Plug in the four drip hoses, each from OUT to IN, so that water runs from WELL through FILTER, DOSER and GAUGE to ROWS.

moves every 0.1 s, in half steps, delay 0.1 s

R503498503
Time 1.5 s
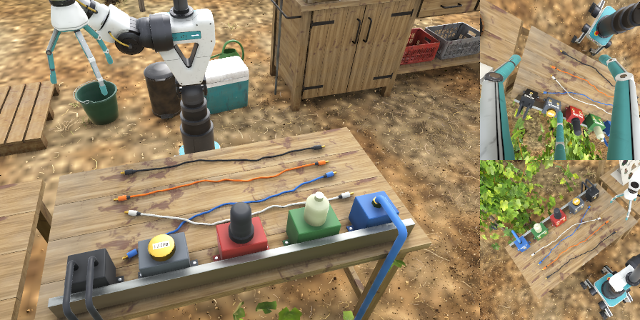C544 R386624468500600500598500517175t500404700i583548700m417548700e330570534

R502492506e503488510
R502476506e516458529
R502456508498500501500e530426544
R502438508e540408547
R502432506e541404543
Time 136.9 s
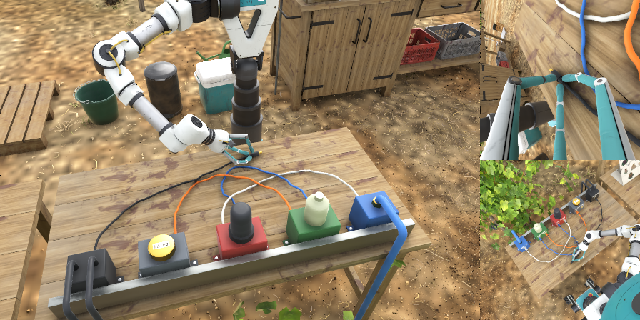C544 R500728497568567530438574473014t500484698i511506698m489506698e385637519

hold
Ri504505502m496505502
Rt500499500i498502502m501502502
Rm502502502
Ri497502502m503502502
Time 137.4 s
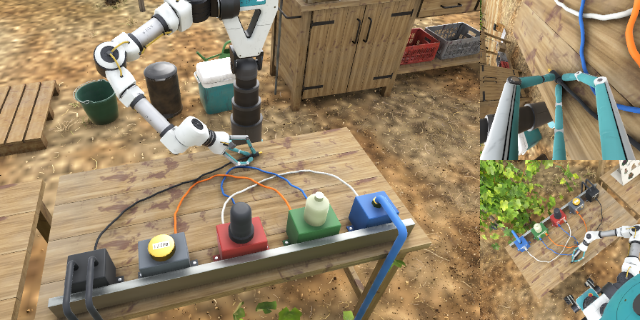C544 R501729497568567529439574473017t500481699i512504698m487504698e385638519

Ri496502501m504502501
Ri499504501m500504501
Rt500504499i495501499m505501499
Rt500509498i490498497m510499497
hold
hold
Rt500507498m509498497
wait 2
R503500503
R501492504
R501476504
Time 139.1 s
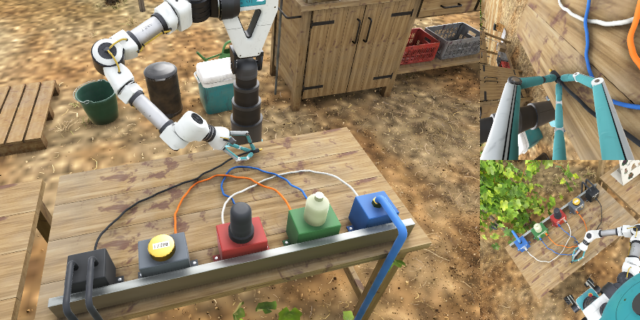C544 R501724498568567529438574473011t500484698i509503698m490503698e384635520

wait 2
R489480490
R475462478e488478507
R448448454
R429444436i489496496
R413448422500502500500
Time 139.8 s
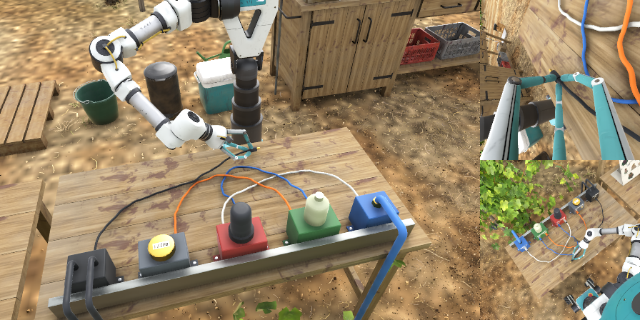C544 R497719494568567529438574473011t500484698i509503698m490503698e382633521

R407454417500506500500t500503500
R405462418500520500500
R408470421499532498500
R412476426499542498500
R417482429501546498500e465484547
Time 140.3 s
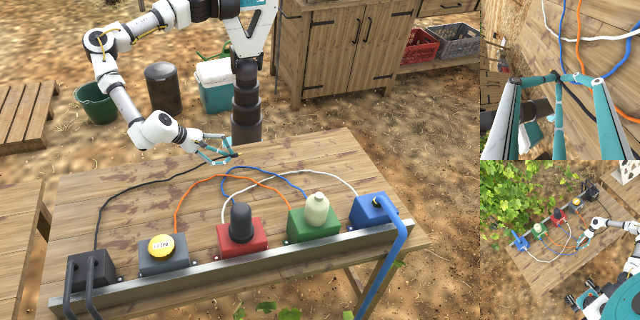C544 R479711477571567523437574479011t500484699i509503698m490503698e377629527

R422486434499548498500
R427490437499548498500
R431492438499548498500
R434494439499548498500
R436498440499548498500
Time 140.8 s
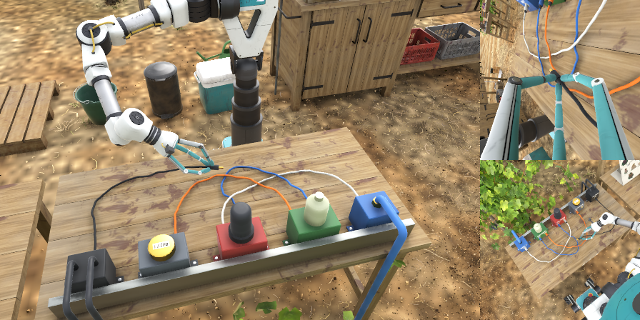C544 R463708461576565499435576501011t500484699i509503698m490503698e370626536

R439500444499548498500
R441500443498548499500
R444502445498548499500
R446504444498548499500m512497496
R448506446498548499500
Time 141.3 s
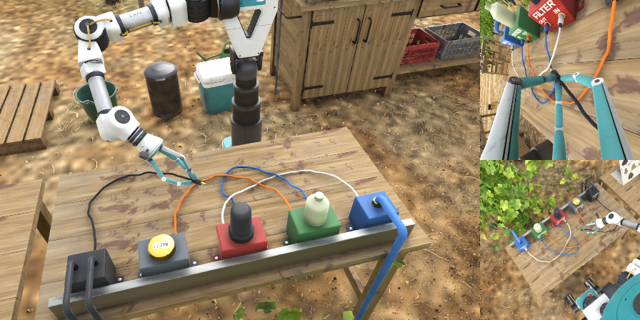C544 R450709446572564473440577522011t500484699i509503698m490502698e366625543

R450508445498548499500
R452508445498548499500
R456510444498548499500
R458512443498548499500
R462512442498548499500t500502499
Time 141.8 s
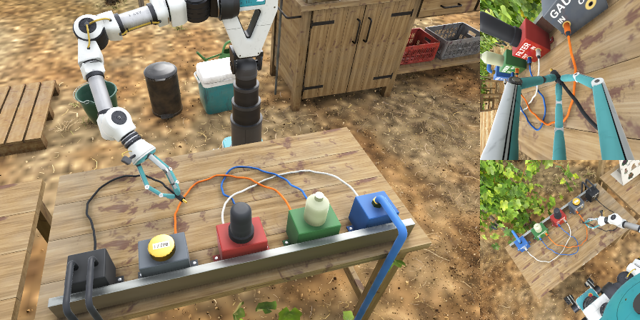C544 R438711433560563450452578540011t500484699i509503698m490503698e365626545

R464514441498548499500
R465514441498548499500m512498496
R467516440498550499500
R473516437496550499500
R479518437498548501500e526526460
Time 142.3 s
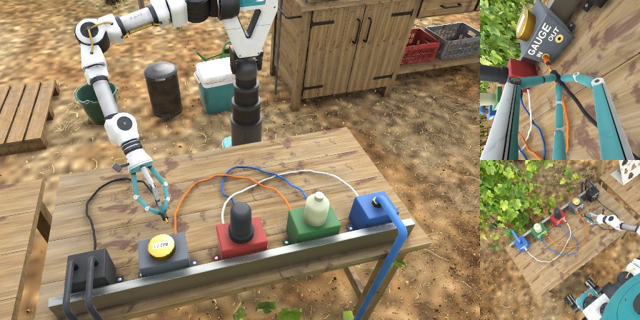C544 R429715419540561432469579553011t500484698i509503698m490503698e367628542

R486516440498540501500e528526459
R490516449498532501500m511497496e530524457
R494512456498522501500e527520462
R501506465
R504502478
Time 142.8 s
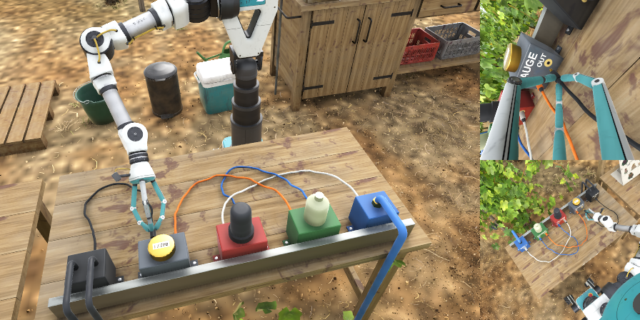C544 R424719406521560423485580558011t500484698i509503698m490503698e372632533

R501498489
Rm512497496
hold
hold
hold
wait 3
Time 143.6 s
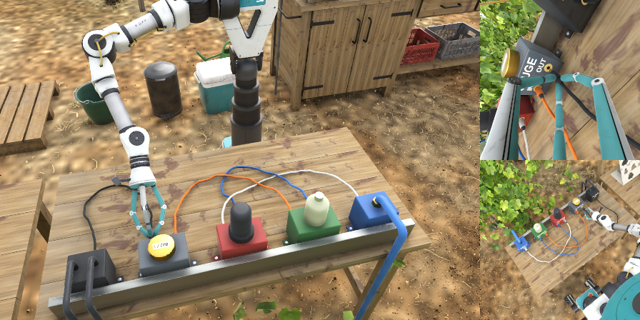C544 R424720403519560422486580558011t500484698i509503699m490503698e374633531

hold
R503494503
hold
hold
Ri488496496m512496496
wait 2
R505496495m511497496
R505496488
R507496486
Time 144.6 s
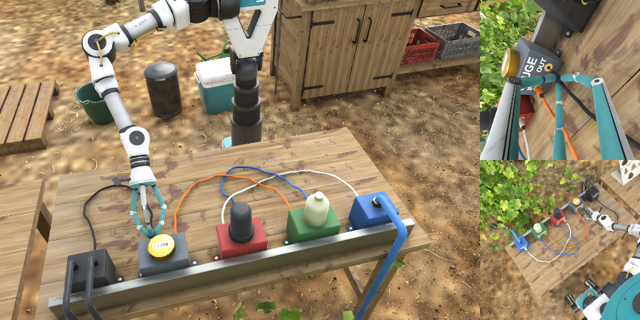C544 R424720403519560422486580558011t500484698i509503699m490503699e374633531

R503494489
R502494493m512497495
R503494495
R504496493m511497496
R506494490
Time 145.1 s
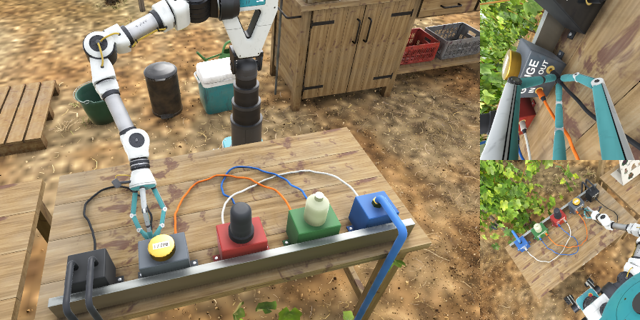C544 R425720400519560422486580558011t500484698i509503699m490503698e376633529

R505494488
R507494486i489496495
R506494484
R506492484
R505492488
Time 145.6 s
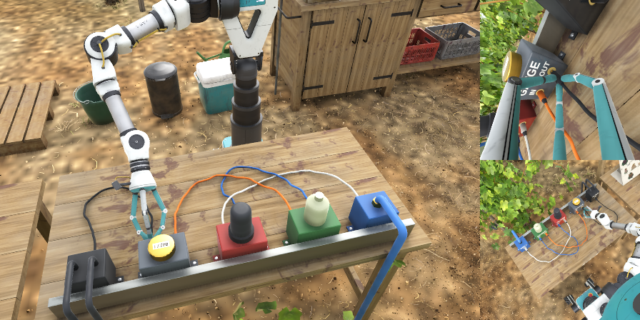C544 R425720398519560422486580558011t500485698i509504698m490504698e377633527

R504492493m511495496
hold
hold
hold
R505492488t500504499i483490493m518491492
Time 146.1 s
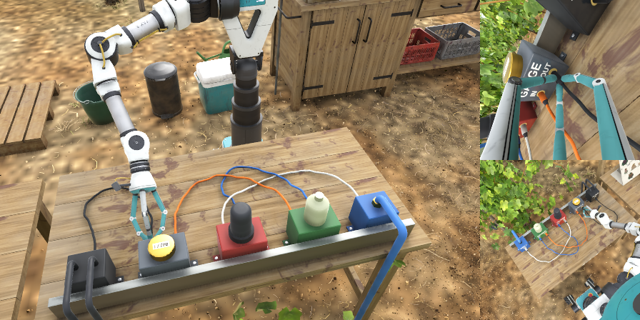C544 R425719397519560422486580558011t500485698i509505698m490505698e377633526

R507488481t500505499i482489492m519490492
R508486477i481489492
R510486475i482490493m517490493
R511484470
R512484468t500506498i484491494m516490494
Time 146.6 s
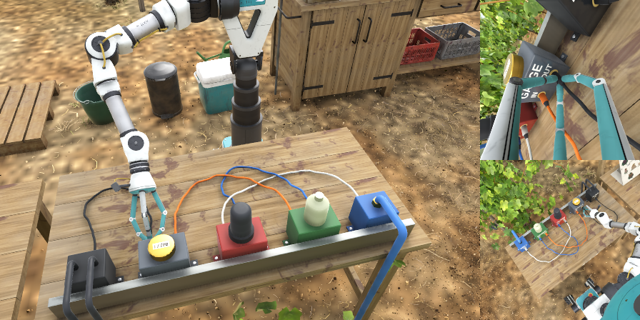C544 R425719396519560423486580559010t500488697i509505698m490506698e378632525

Ri484490494
hold
hold
hold
R507490488t500501499i485487494m516487494
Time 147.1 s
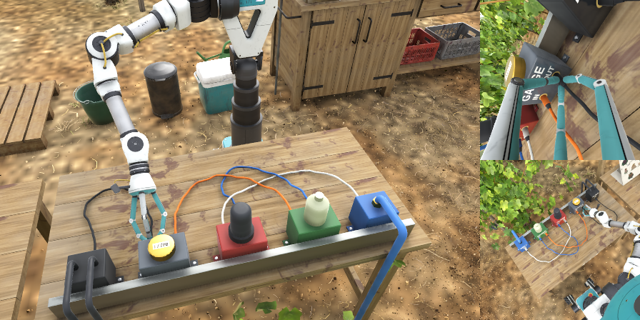C544 R426718394519561423486579559011t500492696i509509698m489510699e379632524

R506492492i486488494
R506494498t500500499i486488495m515488495
R503496503t500501500
R502496508t500501500i486490495m514490495
R503498510i486492495m513492495
R502496508t500503499
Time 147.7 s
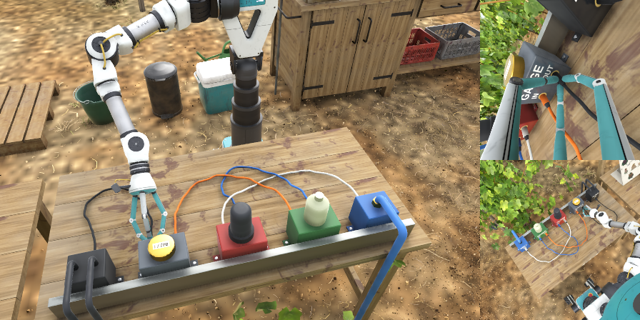C544 R426719395519560423486580559010t500490696i509506699m490506699e379632525

Ri487495495m513495495
Rm513495496
R503496505
hold
hold
Rt500503499i490497496m509496496
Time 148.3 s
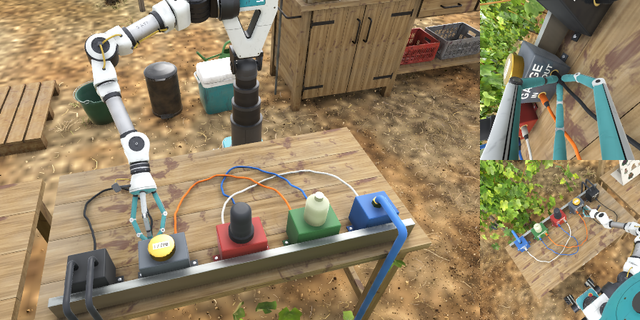C544 R426719396519560422486580558010t500488697i510505699m490505699e378633526

Rt500501500i496499499m503499499
Rt500499500i500501500m500501500
Ri501501500m499501500
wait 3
R499478513t500497500i501501500m498501500
R495458526502500501500
R490432546505500503500t500493501i506504500m493504500
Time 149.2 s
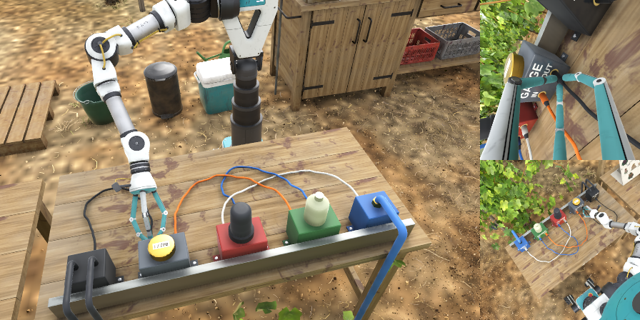C544 R426719396519560422486580558014t500486697i512506699m488506699e378633526

R484418562509500504500t500495502i505504500m495503500
R481416577513500503500t500492502i507505500m493505500e454440560
R480420588515500502500t500495501m496503500e450460578
R480428594518500504500t500494501i506503500m494504500
R480432596518500504500t500497500i503502500m497502500
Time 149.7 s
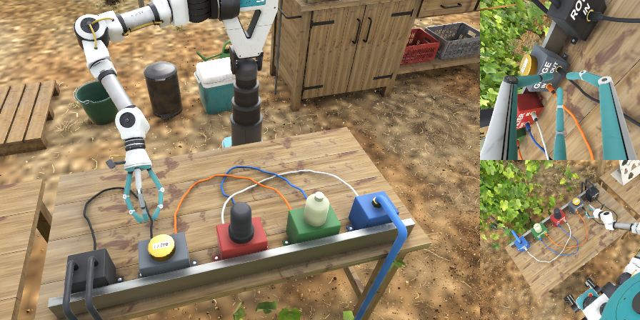C544 R422704408518565426485576563035t500476699i520512699m480512699e369621537

R484442587516498504500t500495500i505503500m495503500
R487454576516498504500t500497500i502502500m498501500
R490466556t500494500i505503500m495503500
R494476541509500502500
R496486524
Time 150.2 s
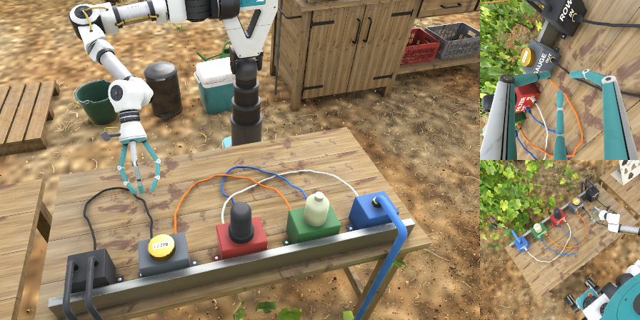C544 R418693426517572433483569570049t500469699i526515699m474515699e362619552

R499492513504500501500
hold
hold
hold
hold
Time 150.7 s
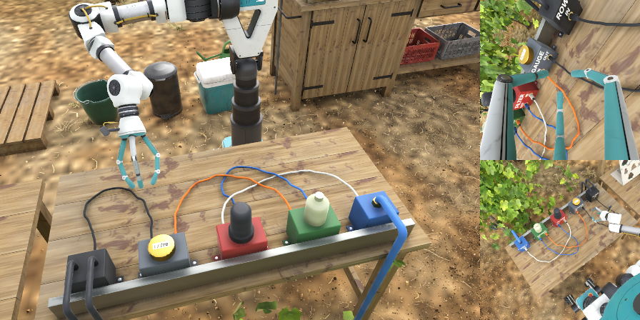C544 R417692429516574435482567572055t500466699i529517699m471517699e361619554

hold
hold
hold
hold
hold
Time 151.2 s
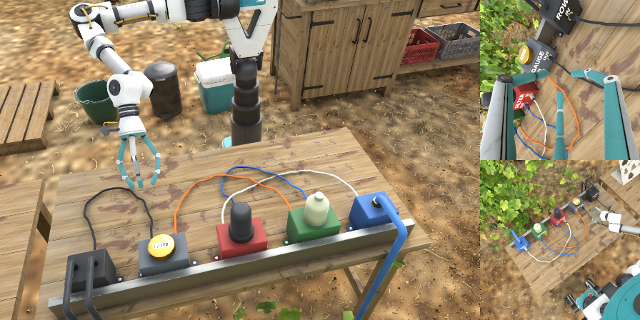C544 R417692429516574435482567572055t500466699i529517699m471517699e361619554

hold
hold
hold
hold
hold
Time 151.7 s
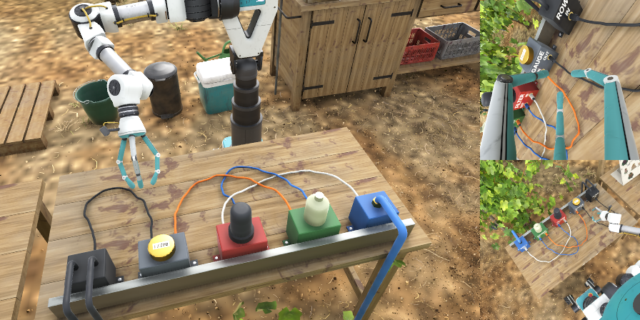C544 R417692429516574435482567572055t500466699i529517699m471517699e361619554

done
